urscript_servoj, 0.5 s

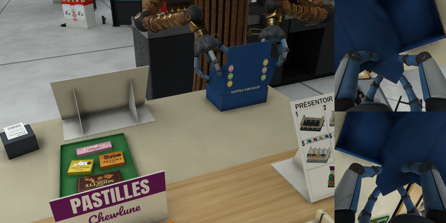R joints 31 53 -75 98 56 -76 41, 739 49 202, 25 43 -87, 92 19 36, 69, tips 0 -45 179, 53 0 177, 0 44 179, -51 -2 176. L joints 81 55 -103 136 31 -90 99, 587 297 203, 50 4 -86, -57 -74 -36, 69, tips 0 44 179, 53 -1 177, 0 -44 179, -50 2 176. Torso joints 438. Base. Camera 2055 139 735, -84 -22 -49, -23 97 -5
servoj([0.5367, 0.9321, -1.3160, 1.7037, 0.9704, -1.3270, 0.7175]) # right
rq_move(165) # right
set_thumb([0.000, -0.045, 0.179]) # right
set_index([0.053, 0.000, 0.177]) # right
set_middle([0.000, 0.044, 0.179]) # right
set_ring([-0.051, -0.002, 0.176]) # right
servoj([1.4093, 0.9604, -1.7912, 2.3752, 0.5417, -1.5664, 1.7245]) # left
rq_move(165) # left
set_thumb([0.000, 0.044, 0.179]) # left
set_index([0.053, -0.001, 0.177]) # left
set_middle([0.000, -0.044, 0.179]) # left
set_ring([-0.050, 0.002, 0.176]) # left
set_torso([0.438])
set_base([0.000, 0.000, 0.0000])

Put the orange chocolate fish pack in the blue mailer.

servoj([0.5232, 1.0329, -1.2527, 1.5644, 1.2743, -1.3873, 0.2459]) # right
rq_move(164) # right
set_index([0.045, 0.000, 0.178]) # right
set_middle([0.000, 0.045, 0.179]) # right
set_ring([-0.045, 0.000, 0.179]) # right
servoj([1.5428, 1.1182, -1.7458, 2.3925, 0.8712, -1.3263, 1.3141]) # left
rq_move(164) # left
set_thumb([0.000, 0.045, 0.179]) # left
set_index([0.045, 0.000, 0.179]) # left
set_middle([0.000, -0.045, 0.179]) # left
set_ring([-0.045, 0.000, 0.179]) # left
set_base([0.000, 0.000, 0.0001])
